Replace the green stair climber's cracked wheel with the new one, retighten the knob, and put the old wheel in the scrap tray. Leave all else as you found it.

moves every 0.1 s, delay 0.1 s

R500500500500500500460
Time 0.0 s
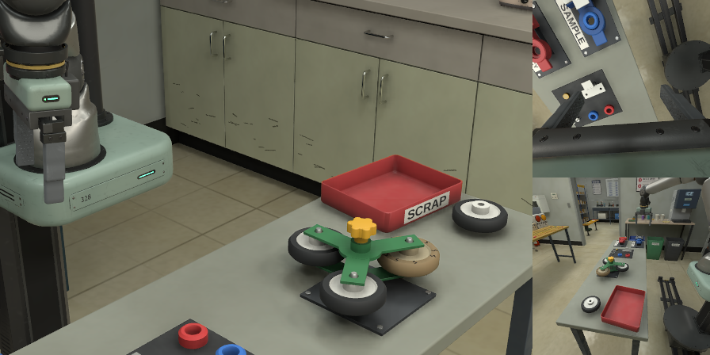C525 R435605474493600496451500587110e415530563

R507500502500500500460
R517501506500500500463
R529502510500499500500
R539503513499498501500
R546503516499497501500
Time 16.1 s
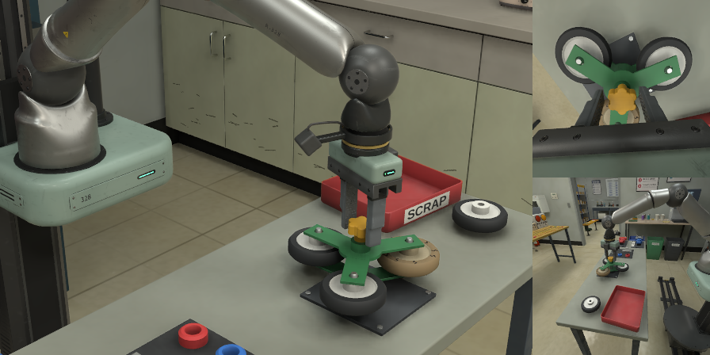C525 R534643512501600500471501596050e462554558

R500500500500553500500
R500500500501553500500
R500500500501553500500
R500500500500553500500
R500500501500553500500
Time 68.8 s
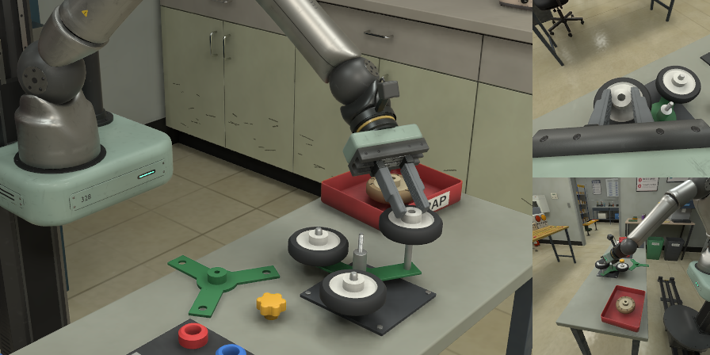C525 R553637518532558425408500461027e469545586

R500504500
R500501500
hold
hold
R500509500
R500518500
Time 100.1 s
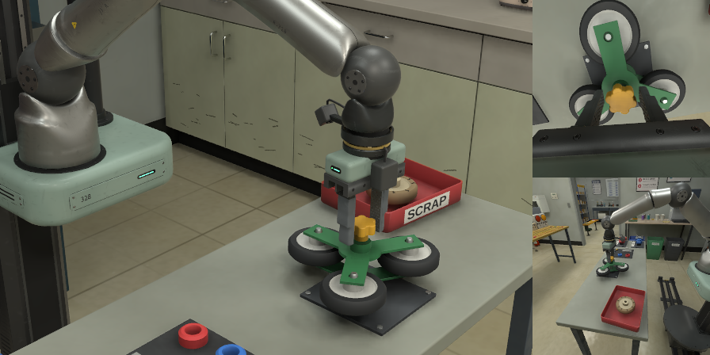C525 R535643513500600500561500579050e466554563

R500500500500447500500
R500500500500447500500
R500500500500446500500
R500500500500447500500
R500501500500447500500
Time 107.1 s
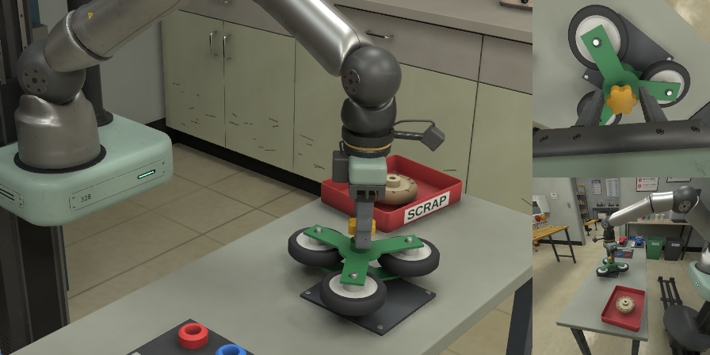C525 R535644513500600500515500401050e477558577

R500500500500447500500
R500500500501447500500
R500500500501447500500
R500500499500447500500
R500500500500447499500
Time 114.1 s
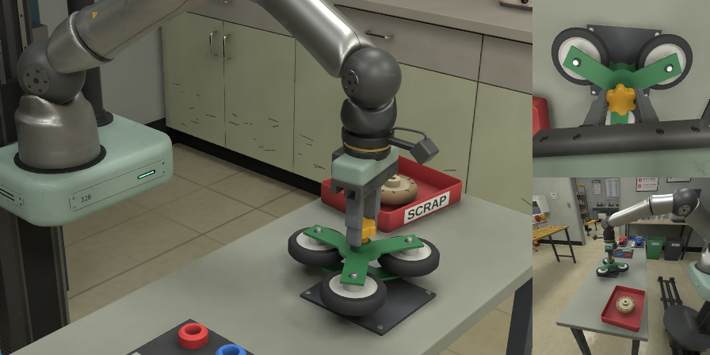C525 R535644513500600500442500419036e481561581

hold
hold
R500500500500499500514
hold
hold
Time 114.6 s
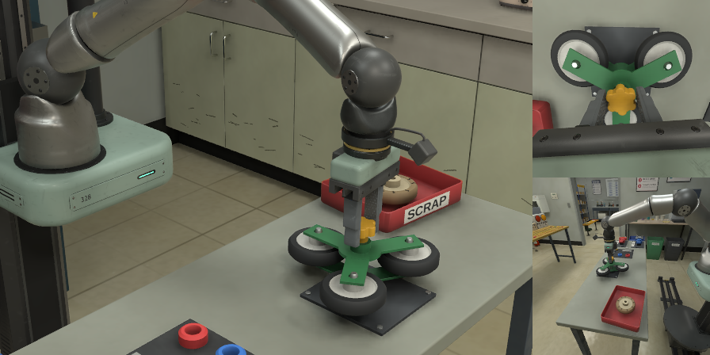C525 R535644513500600500441500419050e481561581

hold
R500500500500498500500
R500500500500487500500
R500500500500473500500
R500500500500462499500
R500500500500456499500
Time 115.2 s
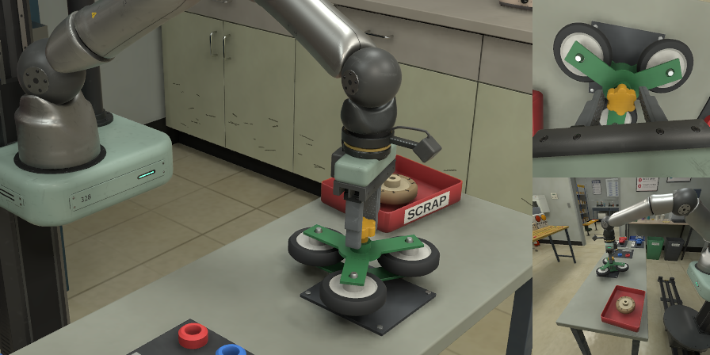C525 R535644513500600500466500406050e479559579

R500500500500453500500
R500500500500452500500
R500500500500452500500
R499500500500453500500
R500500500500453500500
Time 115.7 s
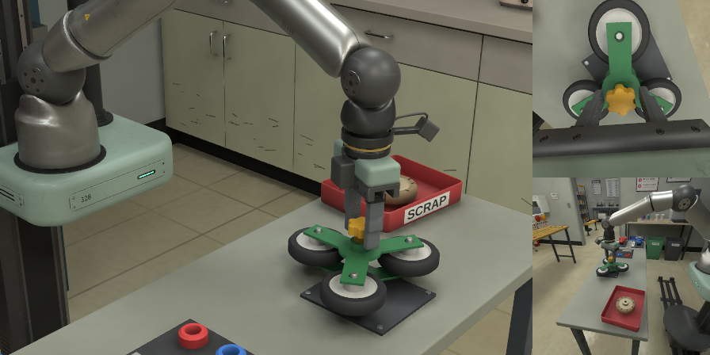C525 R535644513500600500552500415050e475557575

R500500500500453500500
R500500500500453500500
R500500500500452500500
R500500500500453500500
R500500500500453500500
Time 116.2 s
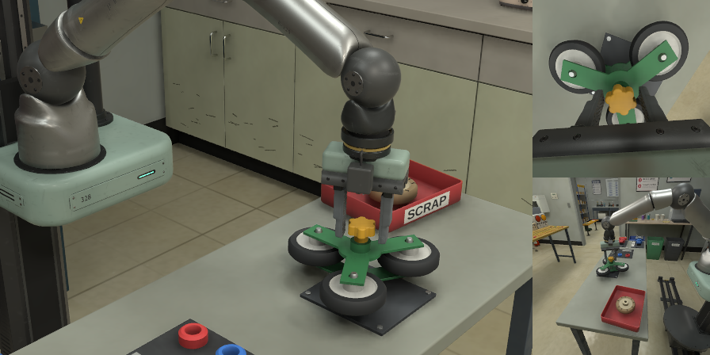C525 R535644513500600500599500488050e471555570

R500500500501453500500
R500500500501453500500
R500501500500458500500
R500500500500464500500
R500500500500473500500
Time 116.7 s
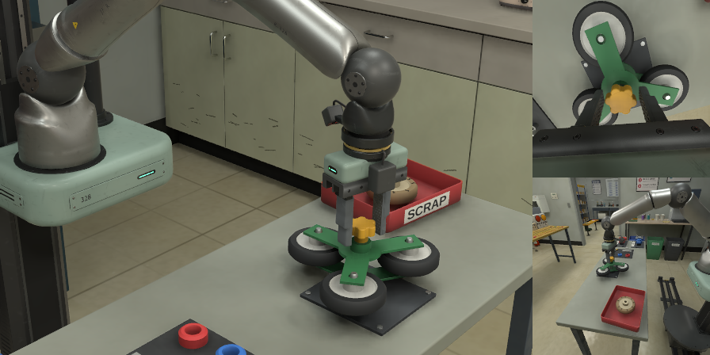C525 R535644513500600500575500566050e467555565

R500500499500483500500
R500500500500492500500
hold
hold
R500500500500500500460
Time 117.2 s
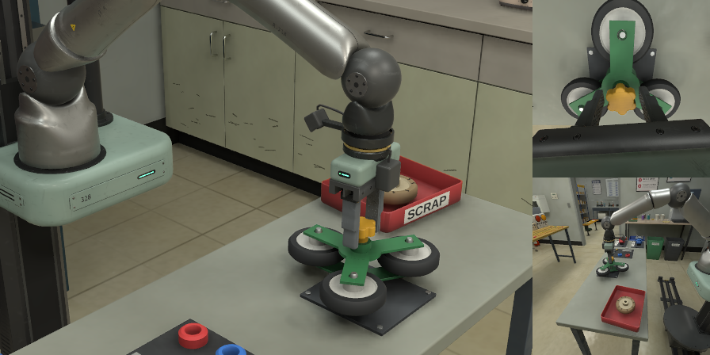C525 R535644513500600500559500581050e467555564

R500500500500500500460
R500500500500501500463
hold
R500500500500502500500
R500500500500515500500
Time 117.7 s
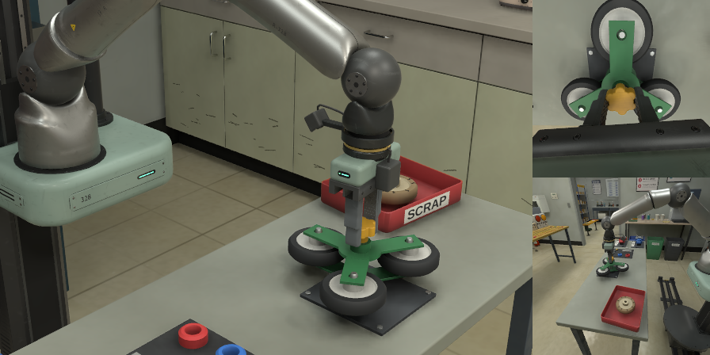C525 R535644513500600500559500581036e467555564

R500500500500530500500
R500500500500540500500
R500500500500545500500
R500500500500546500500
R500500500500546500500
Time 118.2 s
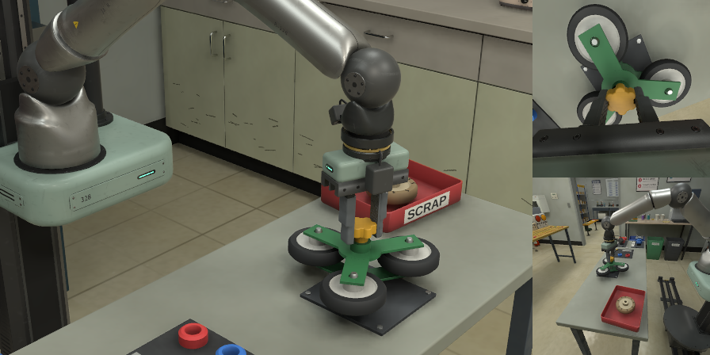C525 R535644513500600500596500528036e470555568

R500500500500546500500
R500500500500546500500
R501500500500544500500
R501500500500540500500
R501500500500534500500e508504510
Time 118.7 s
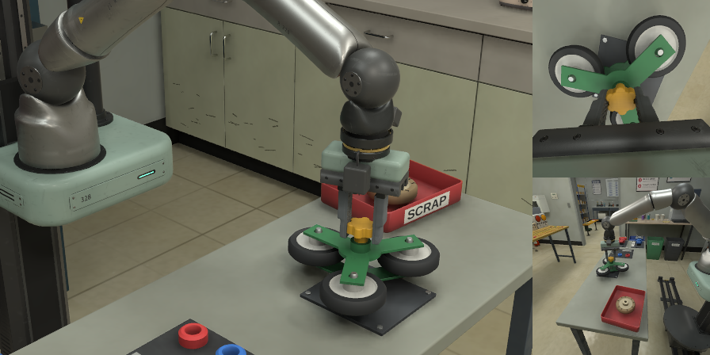C525 R535644513500600500584500446036e473556573

R501500500500528500500
R501500500500521500500
R501500500500515500500
R501500500500508500500
hold
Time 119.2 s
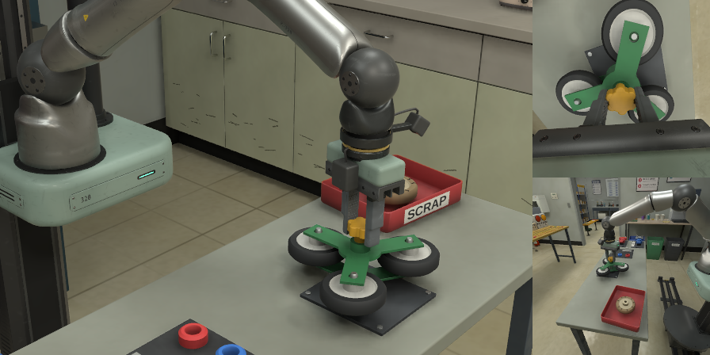C525 R534644513500600500555500416036e476557576

hold
R501500500500509500500
R501500500500519500500
R501500500500522500500
R501500500500522500500
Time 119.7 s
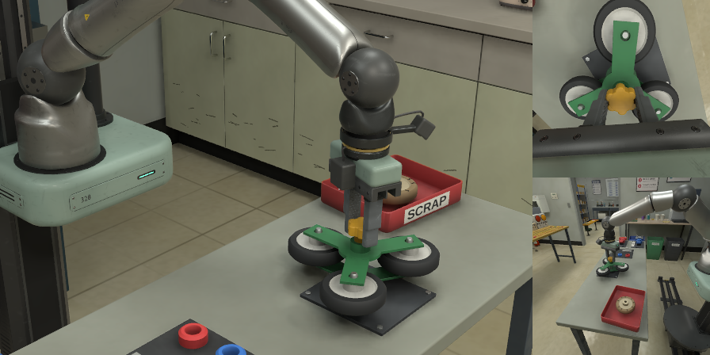C525 R534644513500600500537500407036e477557577

R501500500500522500500
R501500500500523500500
R501500500500523500500
R501500500500521500500
R501500500500513500500
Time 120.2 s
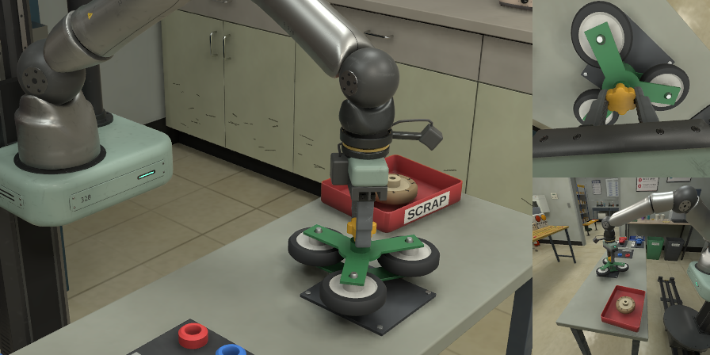C525 R534644513500600500495500400036e479559579

hold
hold
R501500500500500500514
hold
hold
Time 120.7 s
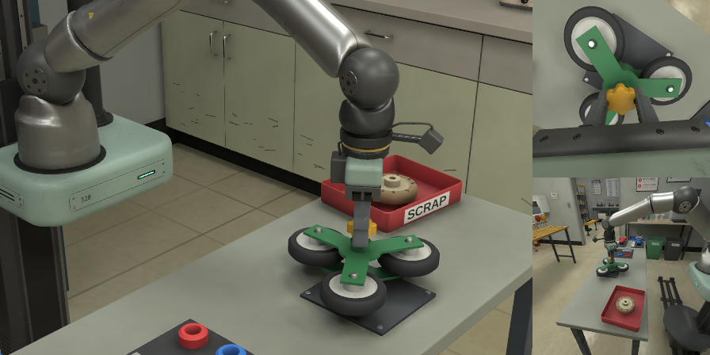C525 R535644513500600500487500401050e479559579

hold
R500500499500497500500
R500500500500485500500
R500500500500474500500
R500500500500470500500
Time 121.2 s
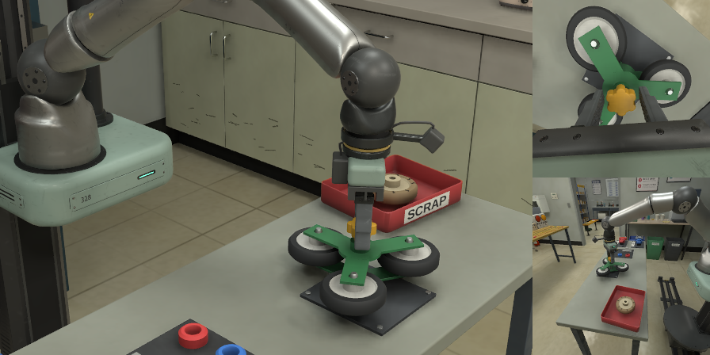C525 R535644513500600500502500400050e478558578

R500500500500471500500
R500499500500472500500
R499499500500471500500
R500500500500469500500
R500500500500468500500
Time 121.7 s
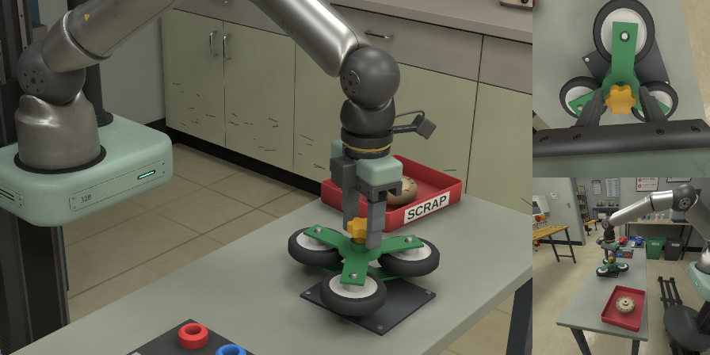C525 R535644513500600500555500417050e475557575

R500500500500475500500
R500500500500484500500
R500500500500492500500
hold
hold
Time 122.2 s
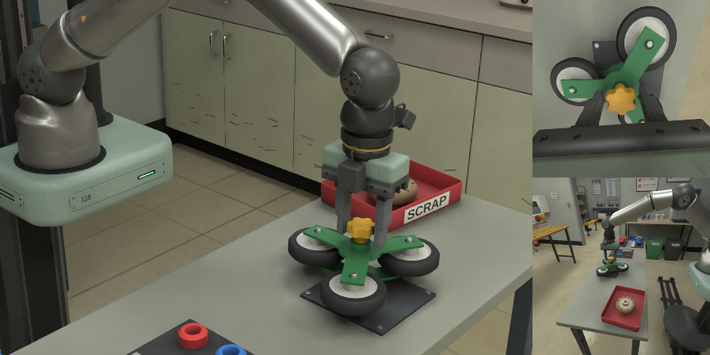C525 R535644513501600500580500440050e474556573

R500500500500500500460
R500500500500500500460
R500500500500500500460
R500500500500500500490
R500500500500502500490
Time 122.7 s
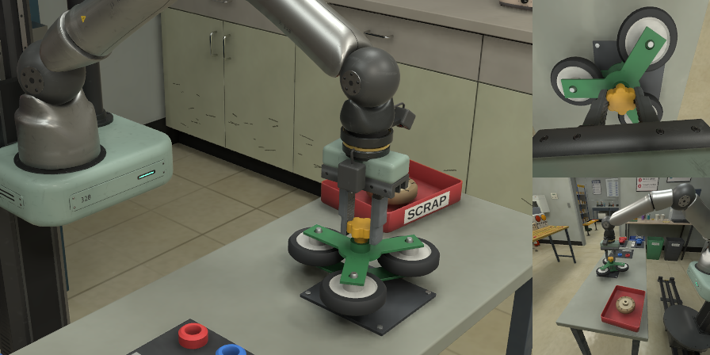C525 R535644513500600500580500440036e474556573

R500500500500510500490
R500500500500518500500
R500500500500522500500
R500500500500523500500
R500500500500523500500
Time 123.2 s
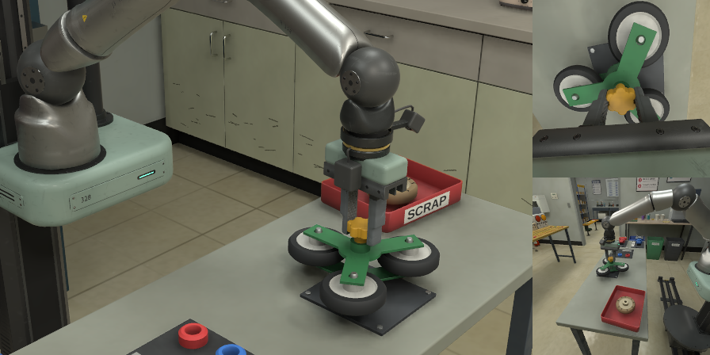C525 R535644513500600500561500421036e475557575

R500500500500523500500
R500500500500523500500
R500500500500521500500
R500500500500513500500
R500500500500505500500
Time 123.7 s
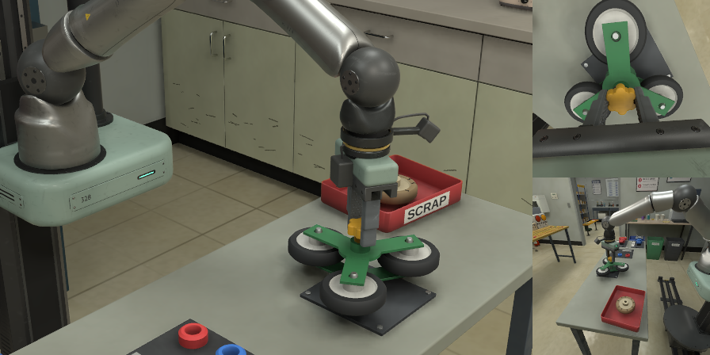C525 R535644513500600500525500403036e477558577

hold
hold
R500500500500510500500
R500500500500520500500
R500500500500523500500
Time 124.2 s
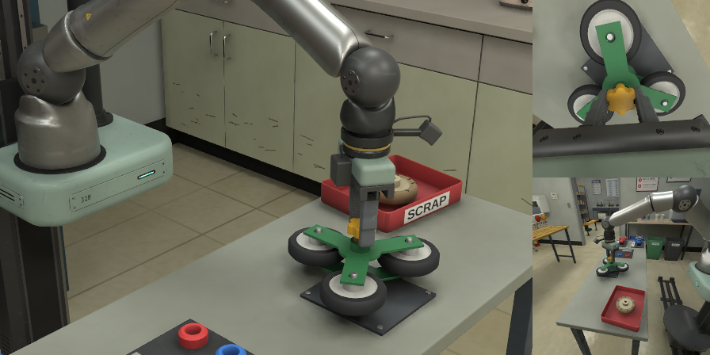C525 R535644513500600500517500402036e477558577

R500500500500524500500
R500500500500524500500
R500500500500525500500
R500500500500525500500
R500500500500524500500
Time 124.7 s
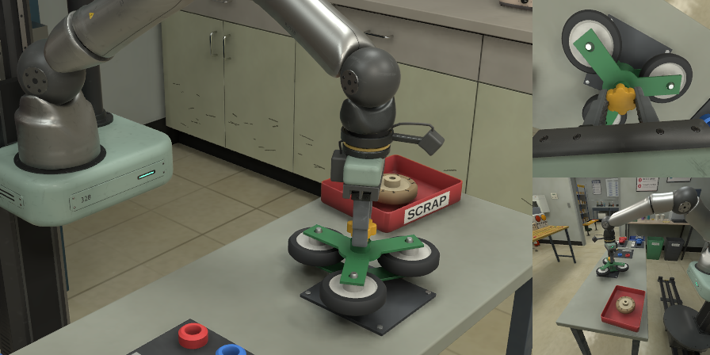C525 R535644513500600500472500404036e480559580

R500500500500516500500
R500500500500508500500
hold
hold
R500500500500504500522
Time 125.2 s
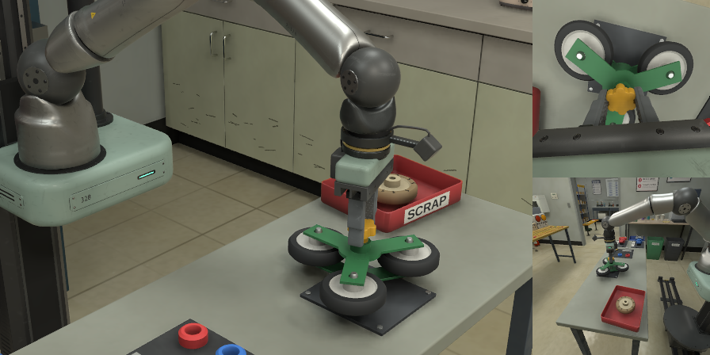C525 R535644513500600500458500409036e480560580

hold
hold
hold
hold
hold
R500494500
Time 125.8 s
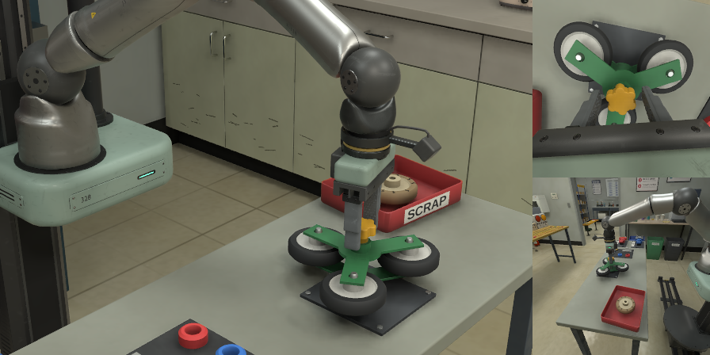C525 R535644513500600500455500411058e480560581

R500487500
R500477500
R500469500500500499500
R498464501497500496500
R495463503493500492500
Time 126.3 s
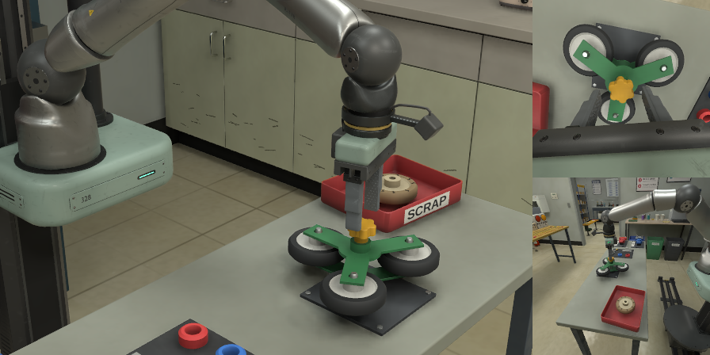C525 R535633513502600499454500411058e476554582

R491465508491500488500
R487469510489500485500
R483475512489500485500
R480480514489500485500
R481486514489500485500
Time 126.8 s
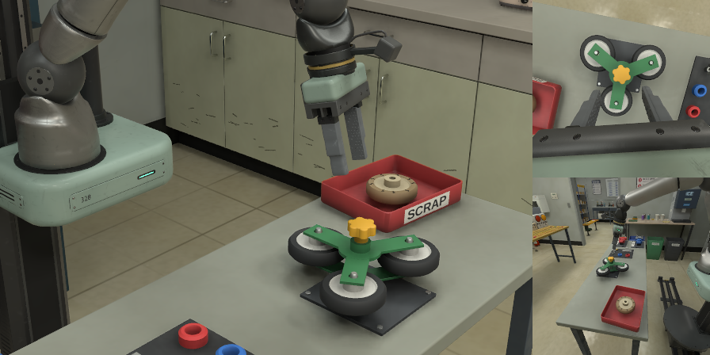C525 R528616518526595481454495411058e455533597

R483491513489500485500
R487496509490500488500
R491498506492500490500
R496499503496500494500
hold
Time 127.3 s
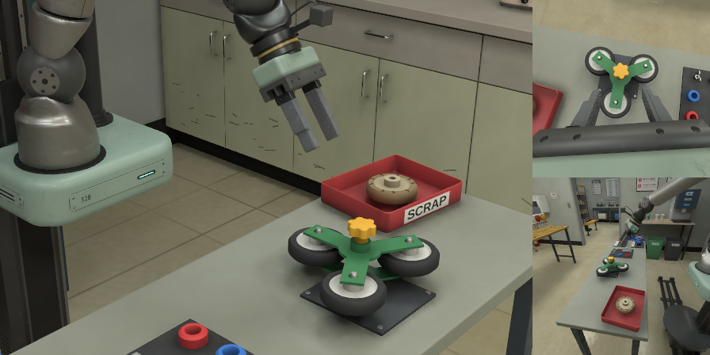C525 R521612523547581465452491413058e437524602

hold
hold
hold
hold
hold
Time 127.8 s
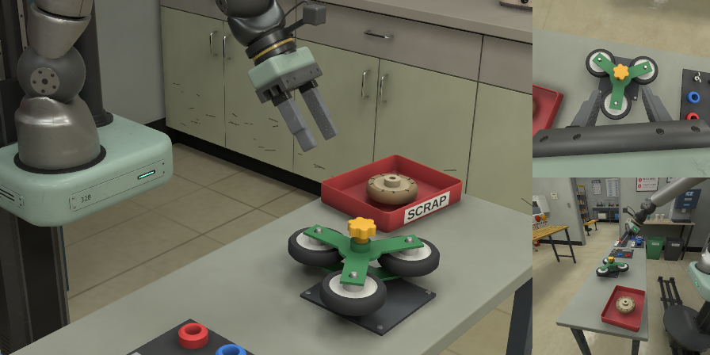C525 R520612523547581465452491413058e437524602

hold
hold
hold
hold
hold
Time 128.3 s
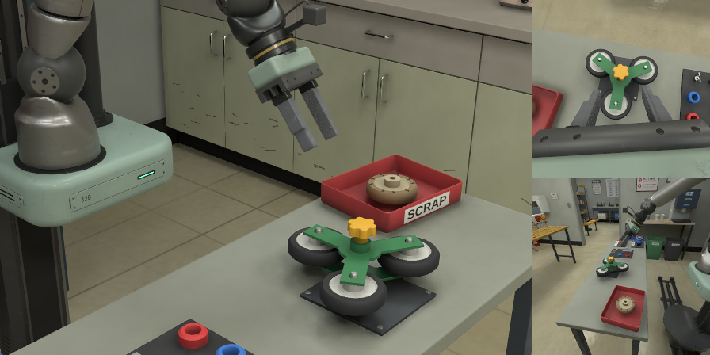C525 R520612523547581465452491413058e437524602

done
